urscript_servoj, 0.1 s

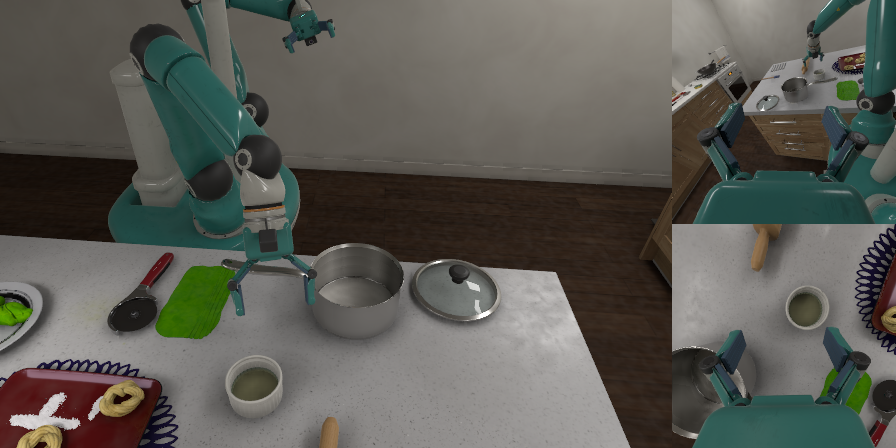R joints 44 -6 109 138 -40 49, 303 -603 145, 16 -48 -86, -95 -32 1, 96. L joints 8 -31 132 67 76 59, 266 91 366, 28 -96 -10, -92 -23 -32, 96. Torso joints 520. Camera 442 -1095 677, -8 80 -59, 100 10 0
servoj([0.7734, -0.0980, 1.9049, 2.4106, -0.6950, 0.8535]) # right
rq_move(0) # right
servoj([0.1372, -0.5461, 2.3113, 1.1674, 1.3346, 1.0325]) # left
rq_move(0) # left
set_torso([0.520])

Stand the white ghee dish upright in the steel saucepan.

servoj([0.8633, -0.0340, 1.9093, 2.3988, -0.6365, 0.9180]) # right
servoj([0.1381, -0.5463, 2.3115, 1.1674, 1.3356, 1.0321]) # left
